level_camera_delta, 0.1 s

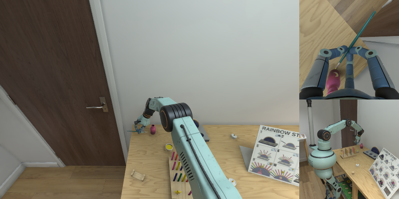R -82 710 603, -40 91 -12, -30 0 96, 4, tips 0 -12 147, 7 6 145, -6 6 145. Base. Head -15 35. Camera 787, 0 57 82, 100 0 0

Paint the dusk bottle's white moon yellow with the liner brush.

R498506495503500492496t500508496i495495496m506495496 B500500500
